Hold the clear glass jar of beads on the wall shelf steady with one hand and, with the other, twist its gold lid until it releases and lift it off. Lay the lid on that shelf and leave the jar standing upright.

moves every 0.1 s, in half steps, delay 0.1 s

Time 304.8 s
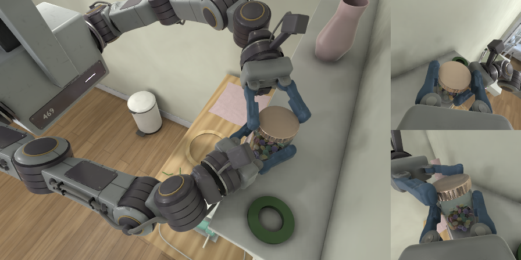C555 R531578303581500559559500419060e430588295 L530568300524526406403500475060e482568399

L502500506500404500490
L502500506500402500500
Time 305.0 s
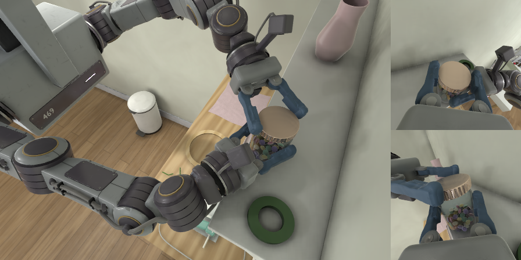C555 R531578303581500559559500419060e430588295 L531568300541526413410500457060e482567400

L502500506500402500500
L502498506500402500500
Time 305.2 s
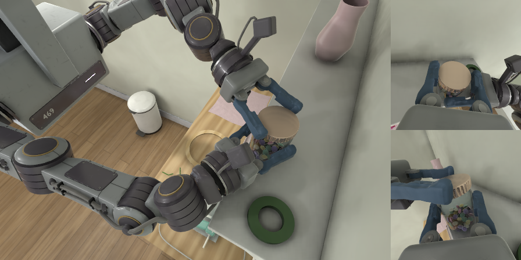C555 R531578303581500559559500419060e430588295 L531568301568526431429500430060e477562395

L502498506499410498500
L500498504499424498500
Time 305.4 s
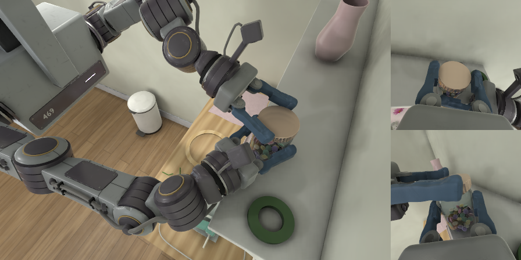C555 R531578303581500559559500419060e430588295 L531568301583527451449500414060e470561383

L498500505497448499500
hold
